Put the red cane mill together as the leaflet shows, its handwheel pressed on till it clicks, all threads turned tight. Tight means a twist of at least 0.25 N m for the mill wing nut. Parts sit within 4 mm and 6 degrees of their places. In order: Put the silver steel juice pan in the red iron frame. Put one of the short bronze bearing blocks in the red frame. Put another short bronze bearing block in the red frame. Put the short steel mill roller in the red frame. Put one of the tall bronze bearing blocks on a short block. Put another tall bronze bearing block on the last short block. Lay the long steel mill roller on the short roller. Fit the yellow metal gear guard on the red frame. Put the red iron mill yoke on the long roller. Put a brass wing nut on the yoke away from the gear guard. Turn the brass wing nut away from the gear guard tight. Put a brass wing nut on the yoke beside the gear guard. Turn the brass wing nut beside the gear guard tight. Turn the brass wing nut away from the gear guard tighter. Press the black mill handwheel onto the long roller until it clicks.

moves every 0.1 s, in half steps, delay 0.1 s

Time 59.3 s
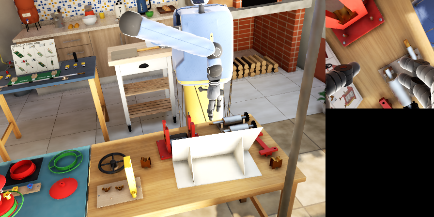C532 R551725573497600502534500594068t500454677i515544678m485545678e457590576

R562528519499464498500
R565532517499464498500
R572534517499464496500e569520478
R577538515499464496500
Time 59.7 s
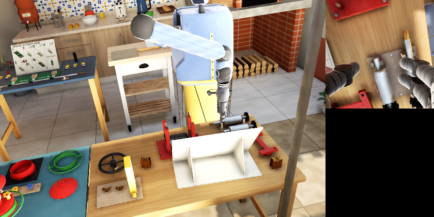C532 R565732577498600501508499600068t500454677i515544678m485545678e472594571

R579540515499464496500
R574540512499468498500
R565536509499474498500
R542526506499484498500
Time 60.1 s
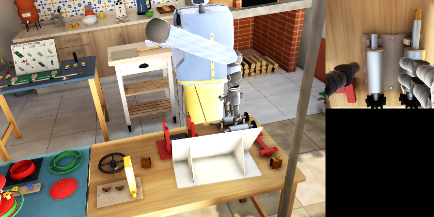C532 R580741579499600500484499599068t500454677i515544678m485545678e488600566

R520516503499492498500
R507504502
R503500501
hold
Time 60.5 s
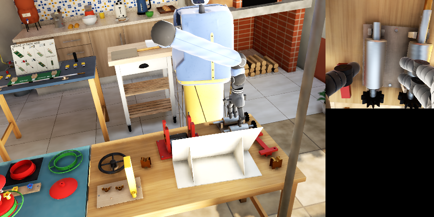C532 R583743579500600500481500598068t500454677i515544678m485545678e490602566

hold
R508504499
R514512497
R521530495e523524492
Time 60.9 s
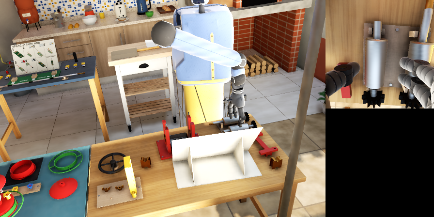C532 R584745579500600500481500598068t500454677i515544678m485545678e492603565

R523546494t500504500i500495500m500495500e528536488
R520550497t500505500e523540488
R512544498t500505500i500495500m500495500e513536489
R504534501497500499500t500505500i500494500m500494500e506528492
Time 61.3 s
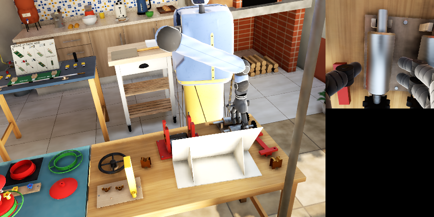C532 R587755577500600501481499598060t500458677i515540678m485540678e497610563

R503522501t500506500m500494500
R503512501t500504499i500496499m500496499
Rt500514497i500490498m500490498
Rt500501500i500499500m500499500
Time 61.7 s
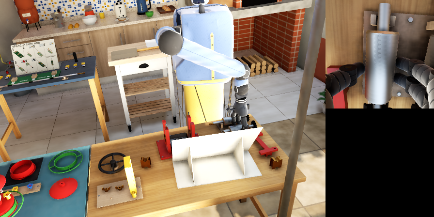C532 R588758577500600500481500598047t500465676i515534678m485534678e498612562

hold
Rt500510498i500491498m500492498
R501498502t500523493i500482495m500482495
Rt500532488i500475492m500475492
Rt500530488
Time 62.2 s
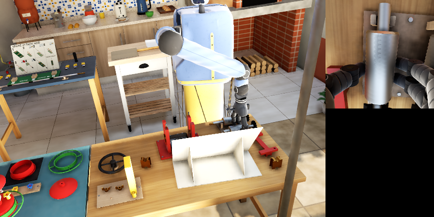C532 R588758577500600500481501598043t500467676i515533678m485533677e498613562

Rt500531488i500475493m500475493
hold
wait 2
R501474502
R501454502
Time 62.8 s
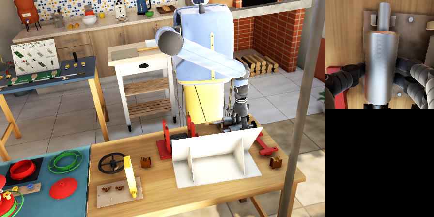C532 R587757577500600500481500598043t500468676i515532678m485532678e497612563

R503438503
R501436502
R482428498503500501500e465456514
R459426491504500501500e440454517
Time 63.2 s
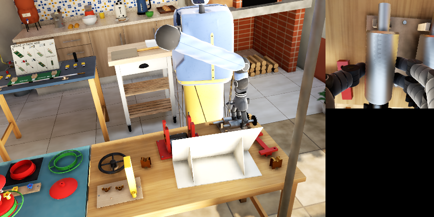C532 R586746577500600500481500598043t500468676i515532678m485532678e493604565

R435422485506500500500e414452522
R422424483509500501500e407452526
R419426482509500501500e404454529
R417426480509500501500e404458534
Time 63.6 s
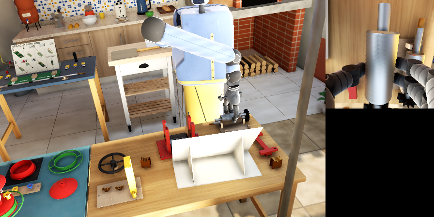C532 R571731573500600505481495598043t500468676i515532678m485532678e474594570

R415428481509500501500e409460538
R415432481507500502500e410462540
R413434482506500500500e412462546
R411440482504500501500e415468547
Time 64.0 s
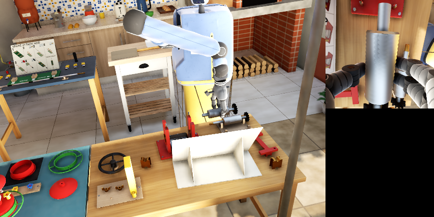C532 R552719569500599510481490598042t500467676i515532678m485532678e454585579

R407444482503500501500e417472548
R402450481e418478550
R400458482e419482552
R399470483e422490551
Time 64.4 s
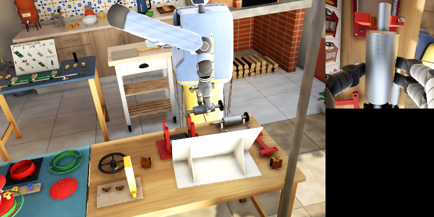C532 R531710565500599511481489598042t500467676i515532678m485532678e435580589

R401484484e427500545
R401502484e431510539
R404522485e437522531
R415538487e446532521
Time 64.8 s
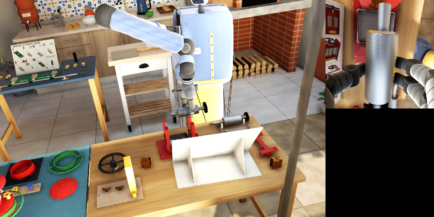C532 R509712561500599512481489597042t500467676i515532678m485532678e420582598

R437548490e463534509
R462550494e480534497
R485554499e494540483
R499560503e502542476
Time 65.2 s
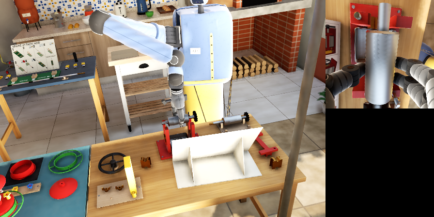C532 R499725560500599512481488597042t500467676i515532678m485532678e414590598

R503554501e505538477
R503538501e503530484
R501516504e500516494
hold
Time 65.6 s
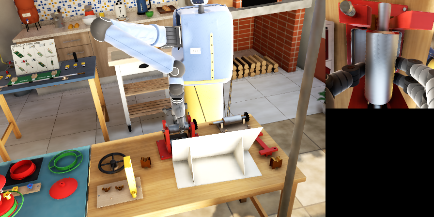C532 R499735560499599512481488597042t500467676i515532678m485532678e415596594

hold
R503488501
hold
R504494499501500502500
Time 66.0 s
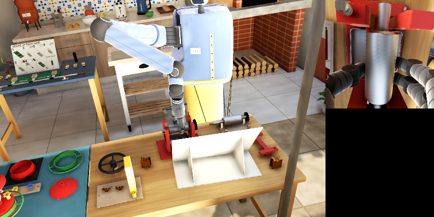C532 R499735560500599511481489598042t500467676i515532678m485532678e415596594

R504496501
R504498501501500502500
R503500501
R503502501
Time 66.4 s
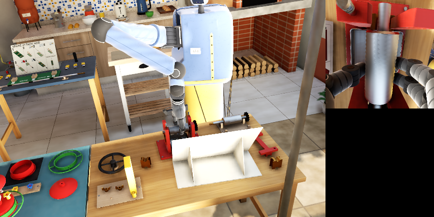C532 R499737559498599512481488597042t500467676i515532678m485532678e416597593

R503502501
R503502501
R503502501
R503500501
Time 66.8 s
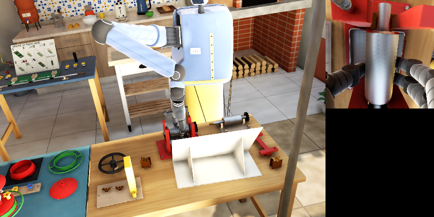C532 R499739560498599512481488597042t500467676i515532678m485532678e416599592

R503500501e492522496
R503500501
R501502502
R501502502e490526497
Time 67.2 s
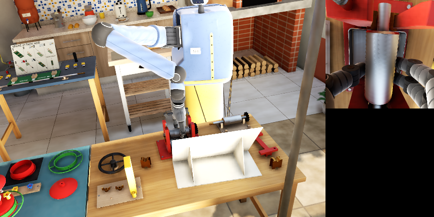C532 R499742559499599512481488597042t500467676i515532678m485532678e415602591

R503502501e489530498
R503502501
R501500502
R503498503
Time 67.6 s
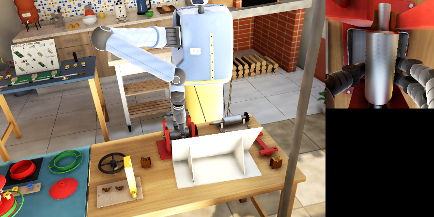C532 R499744559498599512481488597042t500467676i515532678m485532678e414606590

R503498503
hold
R503490501
hold
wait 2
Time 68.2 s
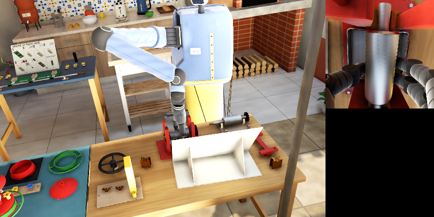C532 R499744559498599512481488597042t500467676i515532678m485532678e414606590

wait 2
R501498502t500518495i500486496m500486496
Rt500502500i500499500m500499500
Rt500499500i500501500m500501500
Rt500498500i500502500m500502500
Rt500497500i500503500m500503500
Rt500493500i500507500m500507500
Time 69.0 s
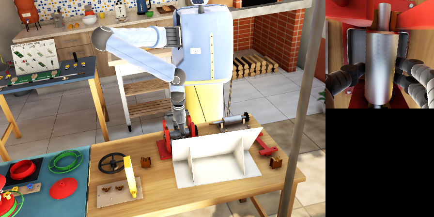C532 R499744559499599512481488597049t500464677i515535678m485535678e414606590

Rt500493500
Rt500495500i500504500m500504500
hold
hold
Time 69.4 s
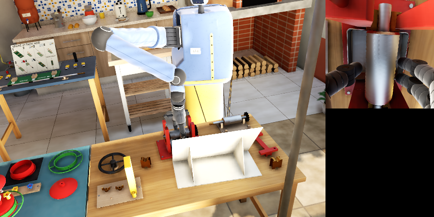C532 R499744559499599512481488597060t500458677i515540678m485540678e414606590

hold
hold
R503476503
R503454501t500504500i500495500m500496500
R499436498t500505500m500495500
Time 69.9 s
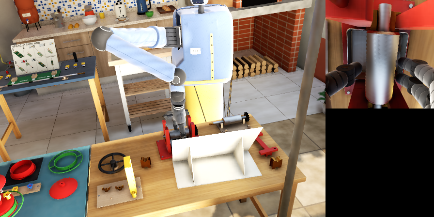C532 R499741560499599512481488597060t500458677i515540678m485540678e413604591

R493426492t500505500i500495500m500495500e493460524
R480416479t500501500i500499500m500499500e490454531
R467410467t500508499i500493499m500494499e485454535
R449412458500502500500t500502500i500498500m500498500e478460540
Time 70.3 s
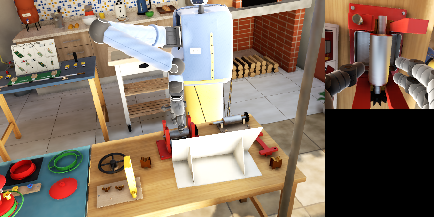C532 R496726556499599512481488597051t500463677i515536678m485536678e411594598

R435424455500506500500t500508499i500494499m500493499e473472539
R423444449498510501500t500499500i500501500m500501500e469486538
R415464445494514502500m500501500e466498535
R413492446492516503500e465512527
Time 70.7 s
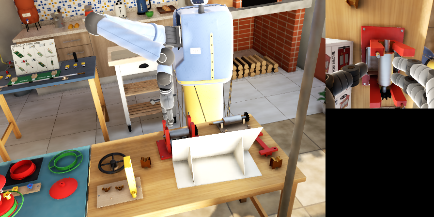C532 R481712545500599511486490598042t500468676i515532678m485532678e404590607

R413514446492518501500e465524521
R416540449492520501500e466536512
R424558452490518501500
R435574459491516503500
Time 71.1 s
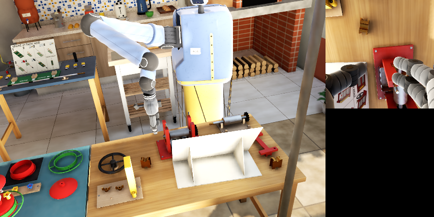C532 R463717533501600506500494600045t500466676i515533678m485533678e397596610

R445582464492514503500
R458582470492512503500
R469576479494510502500e481574488
R483556489e484564491
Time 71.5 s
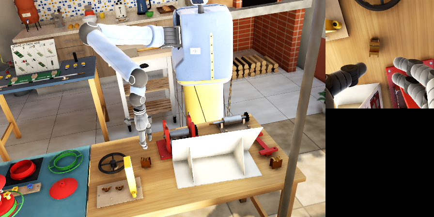C532 R452734526501600502509498600045t500466676i515533678m485533678e393608608

R492536494496502501500
R499514498
hold
hold
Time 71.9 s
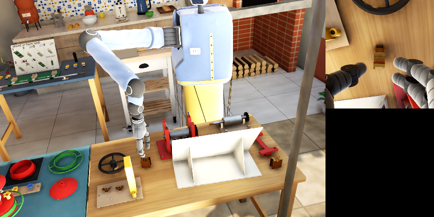C532 R449741524500600500511500599045t500466676i515533678m485533678e392613608

R503498501
R503500501
R503510501
R502524499500498500500
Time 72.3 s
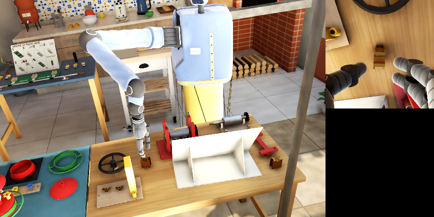C532 R450741524500600500511500599045t500466676i515533678m485533678e392613607

R500540500500496500500
R501550502t500503500i500496500m500496500
R503546501500498500500t500504500
R503536501i500495500m500496500
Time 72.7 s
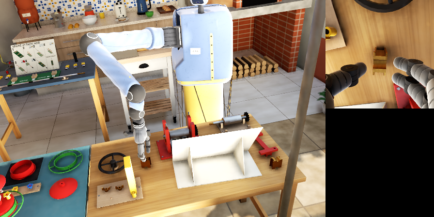C532 R450751524500600500509500600043t500467676i515532678m485532678e393619605

R503524501t500504500i500496500m500496500
R501516504t500504500i500496500m500496500e497524497
R501508504i500496500m500496500e496520499
Ri500498500m500498500
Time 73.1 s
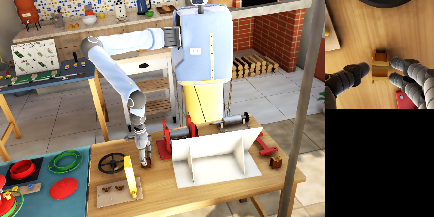C532 R449756524500600501509499600033t500472676i515527678m485527678e392623604

Rt500509497i500493498m500493498
Rt500504500i500496500m500496500
Rt500503501
Rt500502500i500498500m500499500
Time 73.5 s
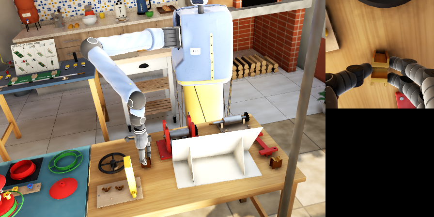C532 R449756524500600500509500600025t500476676i515523678m485523677e392623604

Rt500511496i500491497m500492497
Rt500520491i500484494m500485494
Rt500521491i500483494m500484494
R503496501t500522491i500482494m500483494
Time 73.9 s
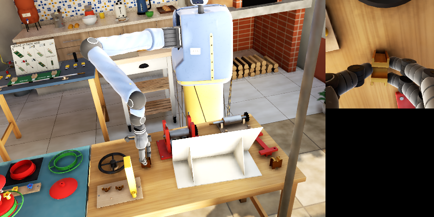C532 R449756524500600500509500600022t500477675i515522677m485522677e392623604

hold
Rt500521491
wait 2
R505478502498504501500
R510456505498508501500
R518428515500520500500
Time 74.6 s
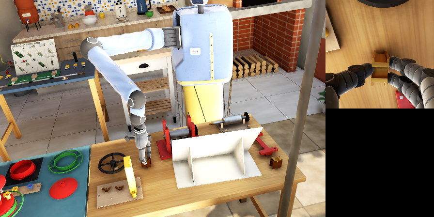C532 R450753524500600500511500599022t500478675i515522678m485522677e392621605

R523408528500532500500
R523408536500538500500e489468523
R523414543502540499500e491468522
R523424547502540499500e491474522
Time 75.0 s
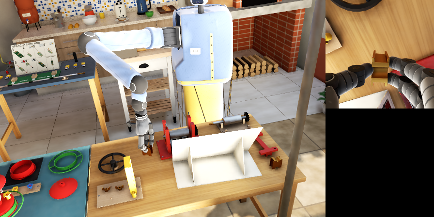C532 R455735531500600499536501593022t500478675i515522678m485522677e389614611

R522430550503540501500
R522434552502540499500e488472527
R526438550502538499500e498454524
R526442550502538499500e500456523
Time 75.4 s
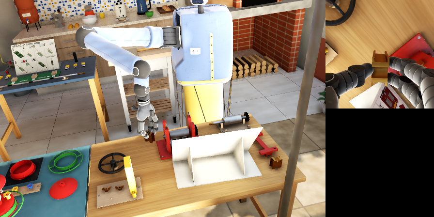C532 R459722541500600499562501579022t500478675i515522678m485522677e386606617

R528446550502538499500e497468522
R530454549502540499500e506462517
R530458544502540499500e511458513
R535462541502538499500e508470510
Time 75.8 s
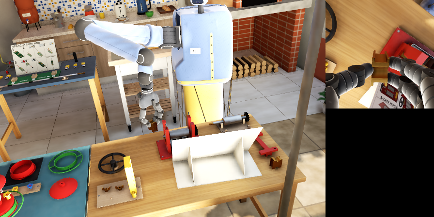C532 R465713551500600500582500557022t500478675i515522678m485522677e387597622

R540468535502538499500e505486502
R543476527502538499500e510492492
R547482520502538499500e516494484
R547490507502534499500e517500477
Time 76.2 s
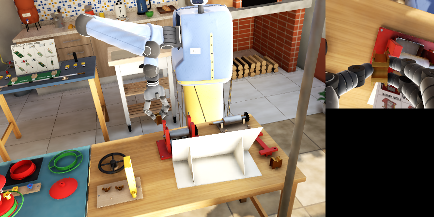C532 R473708557500600500595500532022t500478675i515522678m485522677e390594620

R542498500502526499500e518504473
R531504498500516500500e514506478
R518506498500508500500e504508488
Re499508496
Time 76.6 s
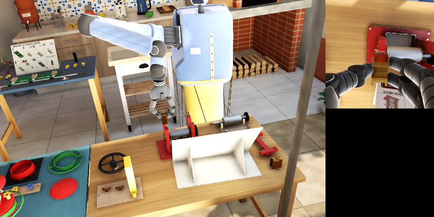C532 R479710556500600501598500519022t500478675i515522678m485522677e393594615

R504496501499500498500
hold
hold
hold
R503500501500502500500
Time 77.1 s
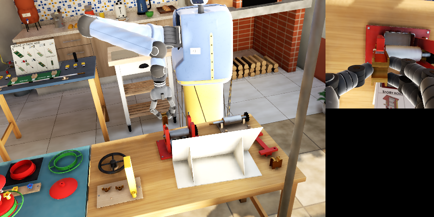C532 R480710556501600500598499519022t500478675i515522678m485522677e393595615

R501504504
R501504504
R503504501
R503504501
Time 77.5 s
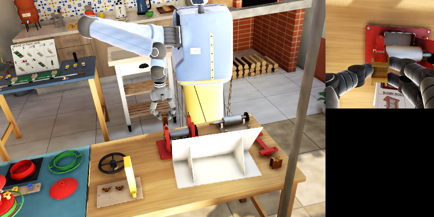C532 R480712556501600501598499518022t500478675i515522678m485522677e393596615

R503504503
R501506504
R501506502
R503506501
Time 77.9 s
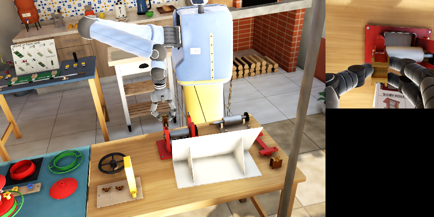C532 R480714556501600501598499518022t500478675i515522678m485522677e393597614

R503504501
hold
hold
hold
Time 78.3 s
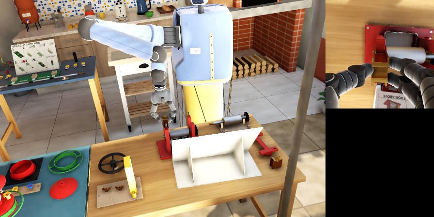C532 R480716556501600501598499518022t500478675i515522678m485522677e393598614

R503510503e499506498
R503528501e501516491
R503540501e498526488
R503544501i500482493m500484495e498528488
